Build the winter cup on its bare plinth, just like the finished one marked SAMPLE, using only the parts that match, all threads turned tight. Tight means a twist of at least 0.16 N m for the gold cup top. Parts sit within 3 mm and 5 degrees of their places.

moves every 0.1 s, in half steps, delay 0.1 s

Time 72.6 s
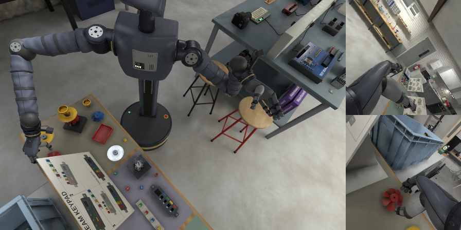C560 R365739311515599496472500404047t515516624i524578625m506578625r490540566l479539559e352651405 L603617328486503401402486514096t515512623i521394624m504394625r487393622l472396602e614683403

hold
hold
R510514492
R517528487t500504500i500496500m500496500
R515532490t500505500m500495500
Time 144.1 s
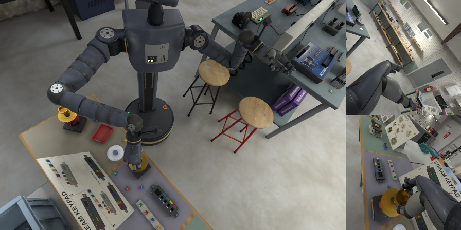C560 R486705300501600501481501402038t514519624i523572625m505572625r489542556l478542551e416650348 L638617383516503401402486483096t515512623i521394624m504394625r487393622l472396602e624684457

R502500500500610504500e601508473
R502500500500610504500e599484480
R502500500500602504500t504519496i499490498m500492497e595464484
R502500500500564502500t501506499i500497499m500497499e560466491
Rt500499500i500501500m500501500
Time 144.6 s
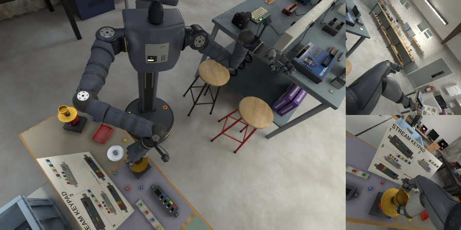C560 R487705300500600500408500460039t515519624i524573625m505572625r489542556l478542551e438646343 L638617383517503401402486483096t515512623i521394624m504394625r487393622l472396602e624684457

Rt500497500i500501500m500501500
Rt500497500i500503500m500502500
Rt500496500i500504500m500504500
Rt501496500i500505500m500506500r500500503l501498504
Rt501498500i500503500m501504500r500499504l500499503
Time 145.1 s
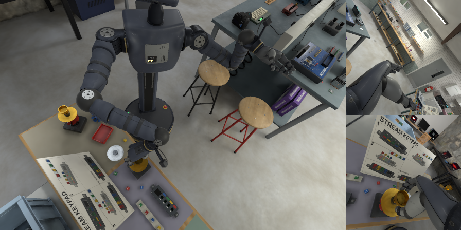C560 R487705300500600500407500464048t514514624i524577625m505577625r489542556l478542551e439646343 L638617383516503401402486483096t515512623i521394624m504394625r487393622l472396602e624684457

R500498500500472500500r500498507l501498505e484468501 Le500502500
R498498498500426500500t500501500r500500504l500500503e454452504
R498498500500398500500r500500503l500500503
R498500502502392500500r500500502l500500502
R498500500502392500500
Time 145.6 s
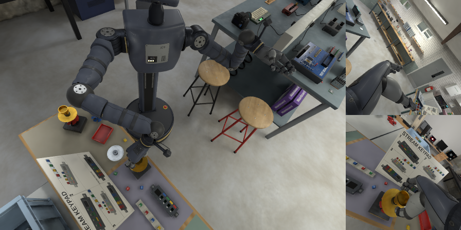C560 R487705300500600501441500419051t515514624i524579625m506580625r490541563l478540557e424639345 L638617383516503401402486483096t515512623i521394624m504394625r487393622l472396602e624684457

R500498498500390498500r500500502l501500501
R500498500500392498500l501500501
R500498500500396498500r500499501e427498533
R500498500500406498500
R500498500500420498500
